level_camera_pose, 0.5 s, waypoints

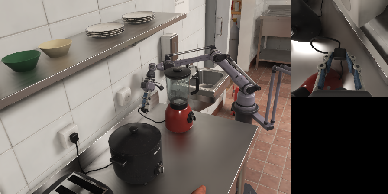R -70 777 1363, -26 82 -51, -42 38 82, 40. Camera 1820, -4 47 88, 100 9 0
R483694591474582449458538582040

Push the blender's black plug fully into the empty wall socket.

R482690589454567441423504564031
